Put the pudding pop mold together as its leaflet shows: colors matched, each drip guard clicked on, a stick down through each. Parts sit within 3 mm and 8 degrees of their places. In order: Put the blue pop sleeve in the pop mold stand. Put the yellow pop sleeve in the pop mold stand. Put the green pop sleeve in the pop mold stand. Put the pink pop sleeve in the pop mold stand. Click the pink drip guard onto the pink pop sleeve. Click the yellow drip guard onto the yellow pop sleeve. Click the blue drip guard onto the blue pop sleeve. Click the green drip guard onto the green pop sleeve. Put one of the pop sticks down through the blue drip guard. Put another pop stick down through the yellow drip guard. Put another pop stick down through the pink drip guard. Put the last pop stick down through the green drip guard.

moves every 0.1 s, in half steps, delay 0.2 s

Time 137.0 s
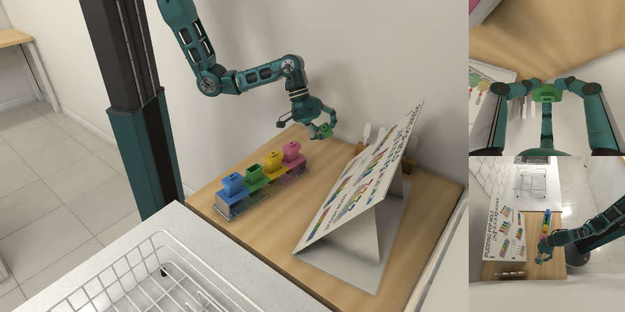C535 R562632473562577516535455582037t500476651i520512650m471517653e471598501

R458464495536574471500
R459464494537574472500
R457466490537572472500
R457470486537574472500
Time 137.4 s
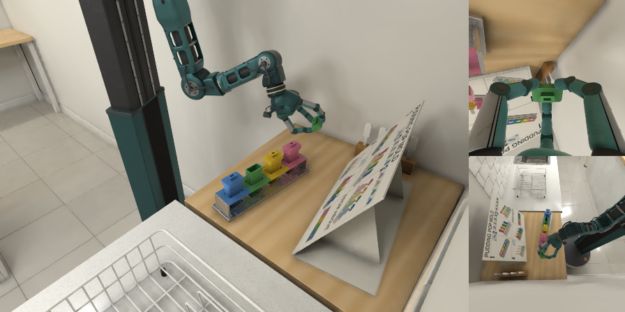C535 R555624472579562497555432548037t500476651i520512650m471517653e461601504

R453476481535574474500
R453480477536574475500
R453486474538574477500
R454490468540576477500
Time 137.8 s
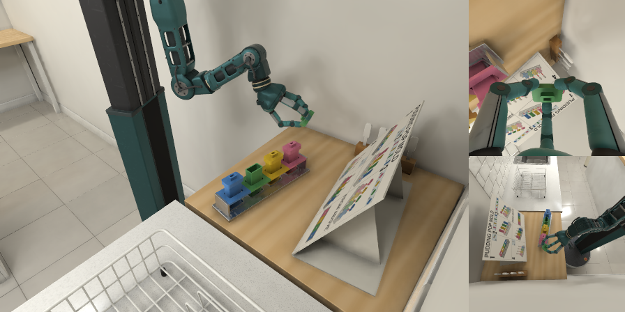C535 R544617468580549465550414493037t500476651i520512650m471517653e450602508

R455496465540574477500
R454498464540574480500
R454498464541574482500
R454498461543574481500
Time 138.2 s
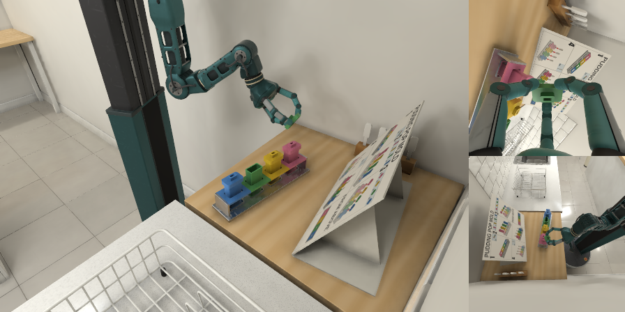C535 R534615461562551441520416449037t500476651i520512650m471517653e448602509

R455498458544574482500
R454498457545572484500
R455498455546572486500
R457500452546572486500
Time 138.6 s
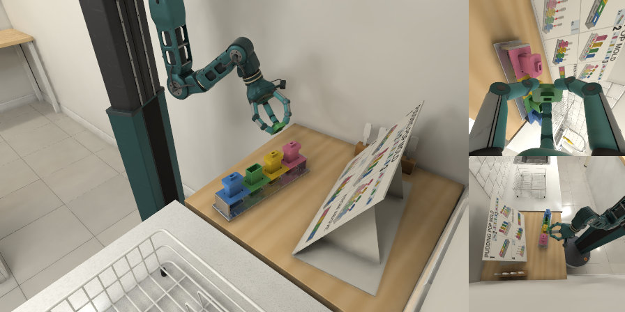C535 R524615453535565433477436426037t500476651i520512650m471517653e452602506

R461502447547570487500
R464506440550570488500
R471508435553570488500
R477510431554568490500
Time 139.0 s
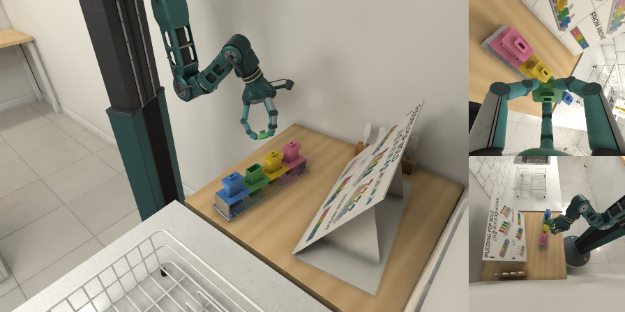C535 R515616443511584446435465432037t500476651i520512650m471517653e459600497

R482512430552564491500
R486512432550560492500
R488510443543550495500
R491508455534538496500
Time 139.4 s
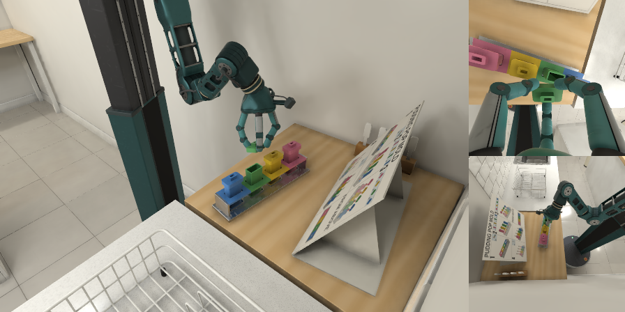C535 R510618431500597475410489458037t500476651i520512650m471517653e463597485

R496504476518522498500
hold
hold
hold
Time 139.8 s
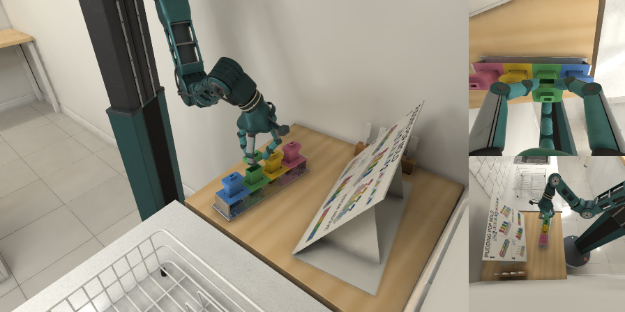C535 R508620423499600500401499484037t500476651i520512650m471517653e465592473

R500500500
hold
R499502498502500499500
hold
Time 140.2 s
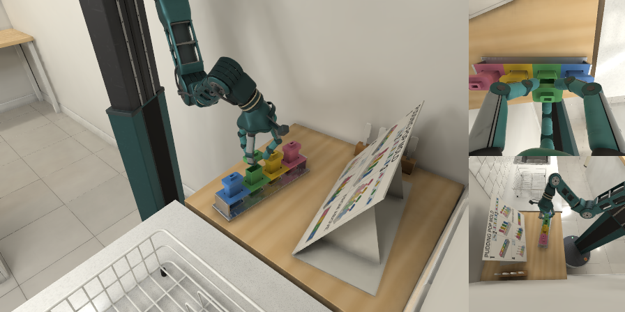C535 R508620423500600499401499484037t500476651i520512650m471517653e465592473

R500500500
hold
hold
R502516499502498503500
R502530499506496505500
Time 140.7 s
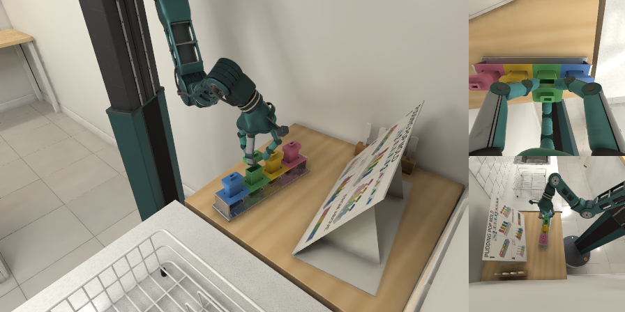C535 R508620423500600500401500484037t500476651i520512650m471517653e465592473

R502534499507496507500
R502526499
R502518499
R501514502500500500500
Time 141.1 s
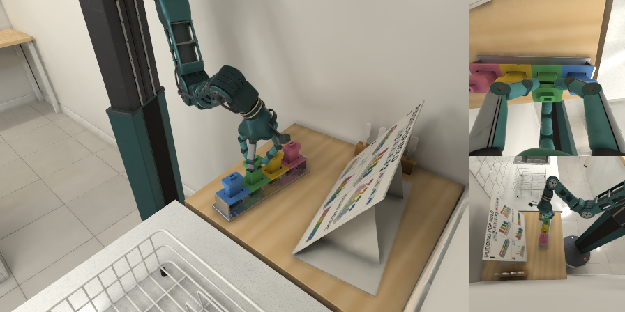C535 R508626422496600504402497482037t500476651i520512650m471517653e466592472

R500512500
R498512501
R500508500
R500504500
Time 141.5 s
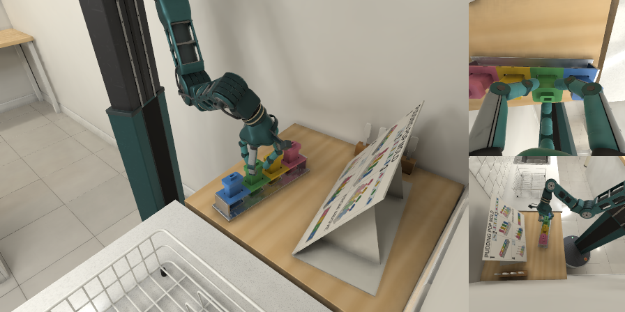C535 R508629422496600504402497482037t500476651i520512650m471517653e465592473

hold
hold
hold
hold
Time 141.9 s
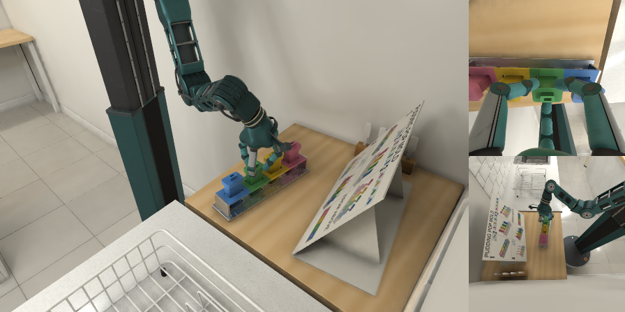C535 R508630422496600504402497482037t500476651i520512650m471517653e465592473

R501498502
hold
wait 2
R498508501t500515493i482490490m528484486
R498516501t500518491i479488488m531482484
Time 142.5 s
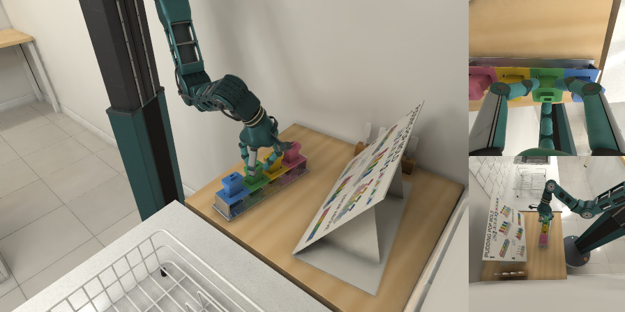C535 R508629423496600504402497482037t500476651i520512650m471517653e465592473

R500518500m531482483
R500522500t500514493
R501526502
R499528503
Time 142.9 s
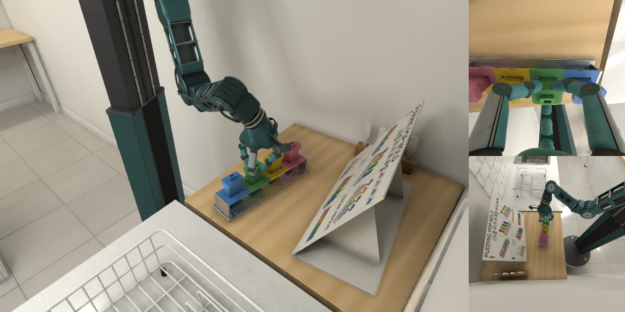C535 R508631422496600503402497482031t500483648i516509648m469518652e465592473

Rt500510495
R498522501i486492492
hold
hold
R499504503
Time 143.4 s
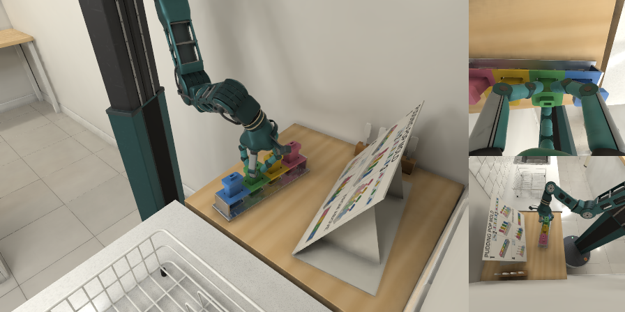C535 R509632422496600504402497482028t500484647i514508646m469518652e465592473

R499490503t500507497i490494495m526485490
R500490500t500502499i496498498m509495498
Rt500500499i500500499m500500499
Rt500499500i501500500m500500499
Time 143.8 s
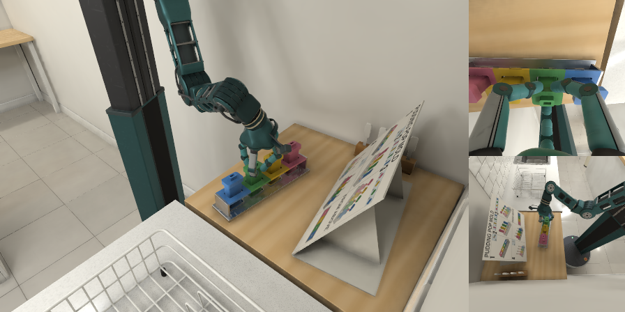C535 R509631423496600504402497482029t500484647i514508647m468518653e465592473

Rt500498500i501501500m500500499
Rt500498500i502501500m500500499
R500500500t500491502i508505502m497502500
Rt500480504i517510504m493504500
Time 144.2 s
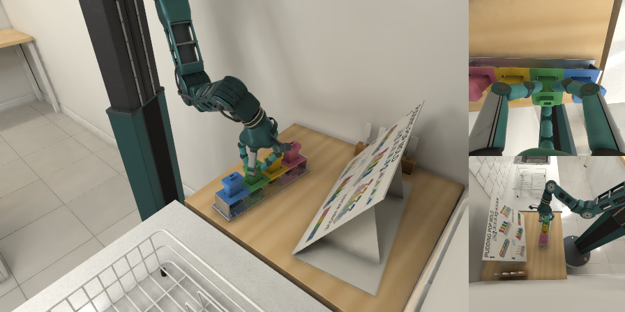C535 R508630423496600504402497482034t500482647i516509647m466520652e465592473

Rt500481504i517510504
Rt500488503i511507503m497502500
R501494502t500501502i500500502m503498500
R511470505502502499500t500510501i492495501m509495500
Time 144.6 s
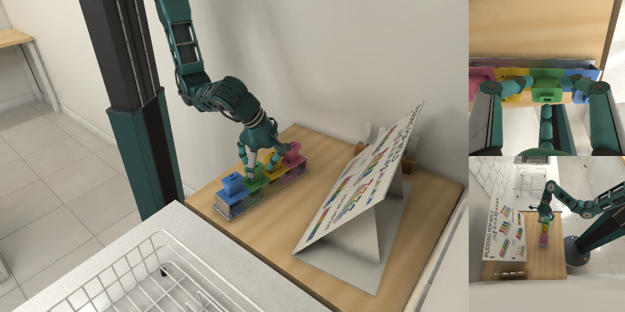C535 R508630423496600504402497482065t500462651i532519651m460523652e465592474

R525446512503504498500t500511500i491495500m510494500
R554448526505506497500t500510500i491495500m510494500
R580462540507510496500t500505500i496498500m510494500
R599476549507512496500t500503500i496498500m510494500
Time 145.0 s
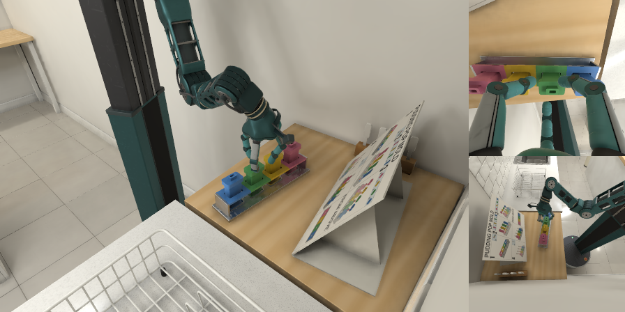C535 R514622425498600506401499484044t500473652i524514652m469518652e468591472

R601480550508512494500t500504499i496498499m504498499
R601484552507512493500t500511496i487492495m510494495
R600488551507512493500t500501500i500500501m501500500
R599494549507510493500t500503499i495497498m507496498
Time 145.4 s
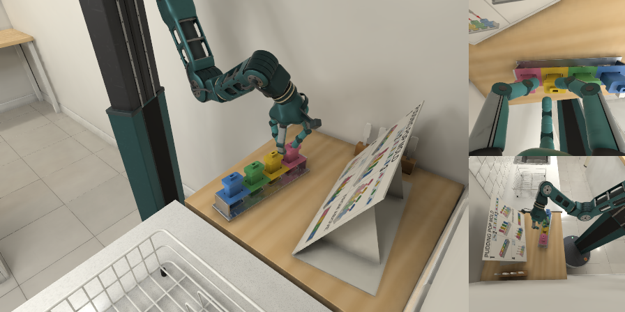C535 R534618436502599511400503493027t500480651i518510651m479512651e477589474

R599498549507510493500t500494502i506503502m498501502
R600500551507512493500m499501502
R600500551507512493500i505503502
R601500550507512493500
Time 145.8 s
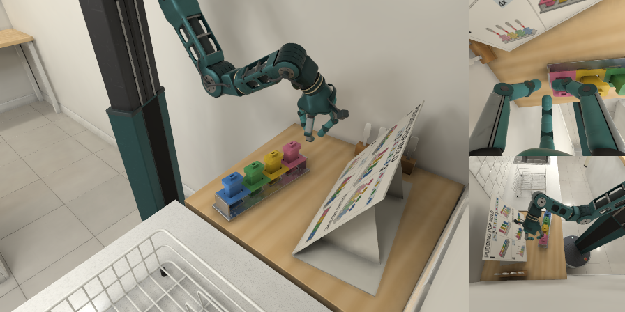C535 R555617446507598516400507501027t500478652i518511651m481511651e486585476

R601500550506512491500
R600500551506512491500
R599500549505512494500
R596500549505510494500
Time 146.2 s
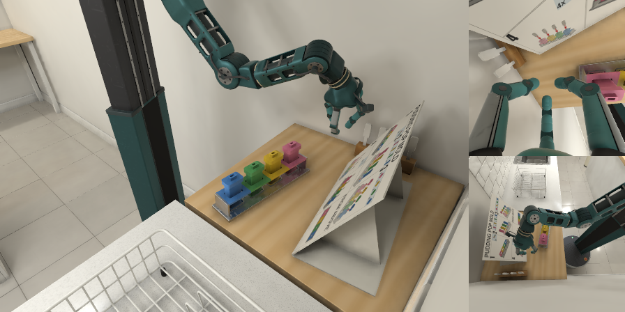C535 R576617457513597520401511510031t500476652i521512652m479512653e496580479

R591500545504510492500
R574500537504508492500
R554500526504506495500
R528500513502504496500
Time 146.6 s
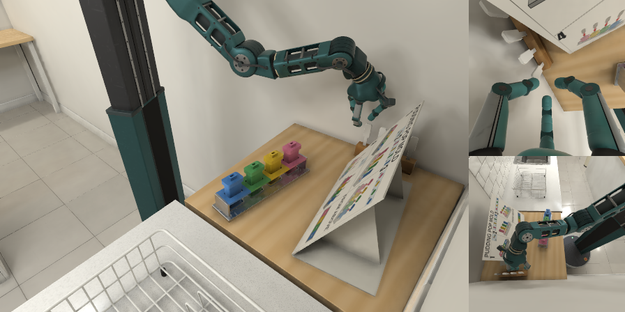C535 R595617466518596523402514517031t500476652i521512652m479512653e507572482

hold
R499500498
hold
hold
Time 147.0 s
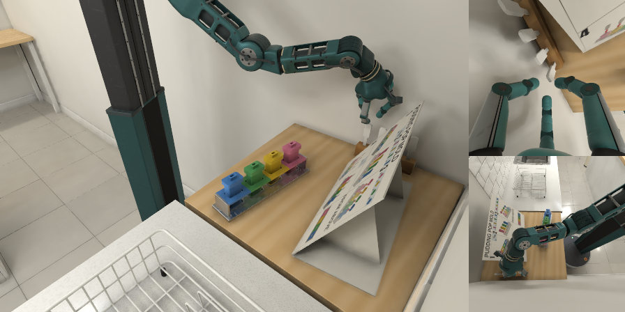C535 R598617468520595524403516519031t500476652i521512652m479512653e509570483

hold
R497520495503500498500
R494540492507500496500
R494550492
R498542497
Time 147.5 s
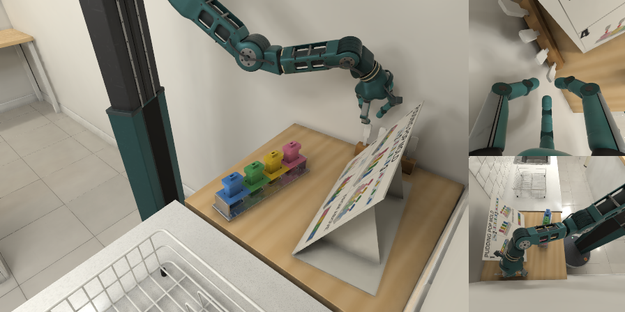C535 R598619467521595525403516519031t500476652i521512652m479512653e508571482

R499532498
R500522500
R500512500
hold
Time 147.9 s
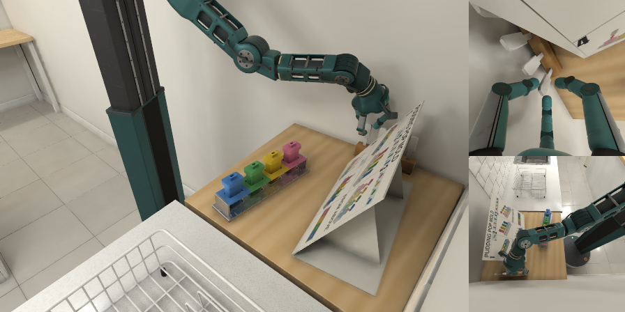C535 R597628466522594527403517519031t500476652i521512652m479512653e508571482

hold
Rt500502500i498499500m503498500
Rt500504500i496498500m505497500
Rt500504500
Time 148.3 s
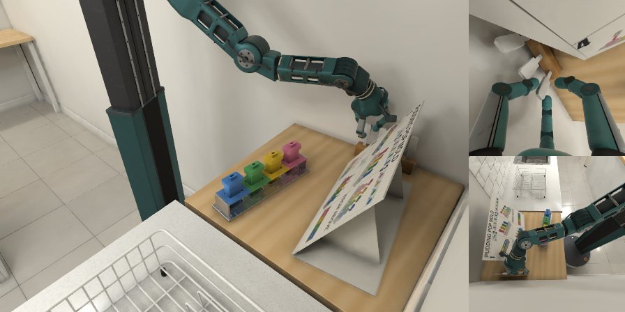C535 R597628466522594526403517519031t500476652i521512652m479512653e508571482

Rt500504500i496498500m504498500
Rt500501499i498499499m503498498
Rt500504498i495497497m507496496
Rt500507496i491495495m511494494
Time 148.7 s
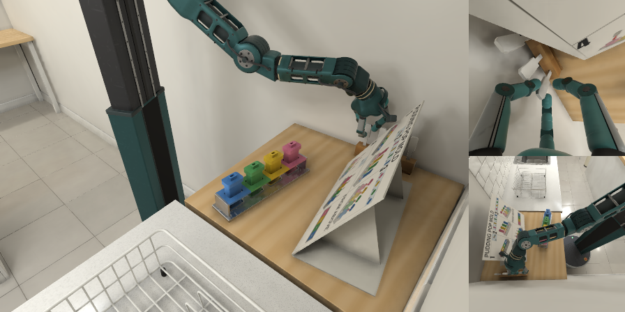C535 R597628466522594526403517519022t500480653i517510652m483510653e508571482

Rt500508497
Rt500508497
hold
hold
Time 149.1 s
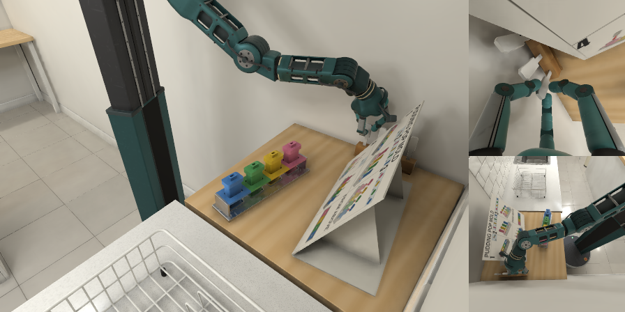C535 R597628466522594526403517519014t500480652i509505648m485509652e508571482

R500478500
R500456500
R500440500499498498500
R496436501497492495500
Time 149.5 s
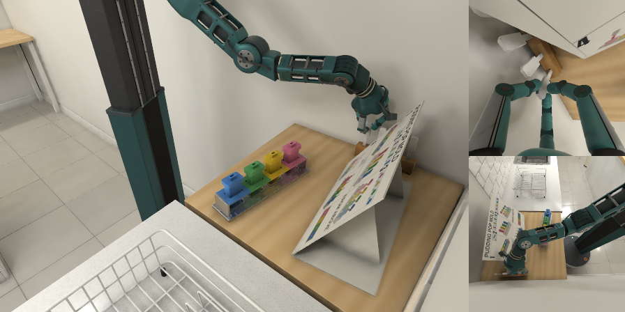C535 R597624466522594526403517519014t500481652i508504647m485509652e508571482

R479438490484468487500
R458448480471444479500
R440460473466430475500
R432470471464426476500
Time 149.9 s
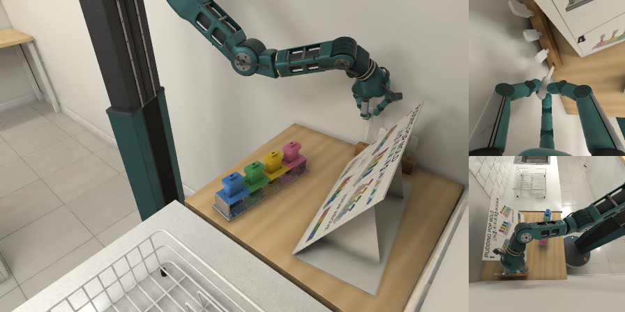C535 R593612465525595521404526497014t500481652i508504647m485509652e504575481

R430474468462424480500
R430476468460424484500
R430476468461422488500
R430476468461422488500
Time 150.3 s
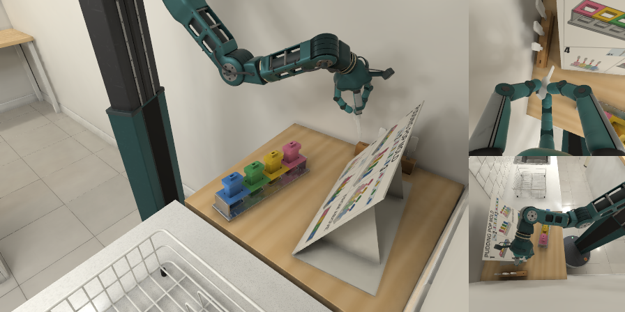C535 R579606458532594509425531442014t500481652i508504647m485509652e496579477

R429476466458430485500
R423476465454442475500m508494496
R420478467448458463500
R418478469441472453500
